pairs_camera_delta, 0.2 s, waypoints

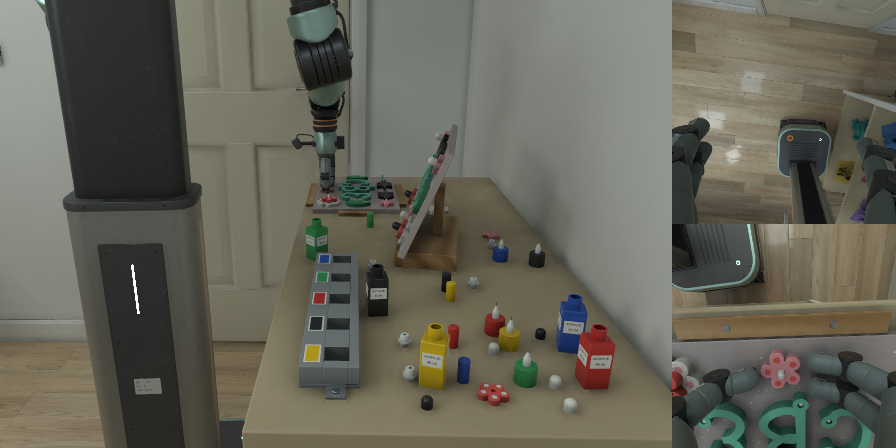R -23 -87 1457, 2 95 31, 2 -31 95, 37, tips 0 -28 130, 12 26 131, -12 26 131. L -558 -409 1569, 0 94 33, 100 -2 4, 126, tips 0 75 145, 12 -74 147, -12 -74 147. Base. Camera 420, 0 -94 -33

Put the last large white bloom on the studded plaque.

R: position x=+0 y=-8 z=-4 grip=-1 thumb thumb_x=+0 thumb_y=+1 thumb_z=+0 index index_x=+0 index_y=+0 index_z=+0 middle middle_x=+0 middle_y=+0 middle_z=+0 | L: position x=+0 y=+0 z=+0
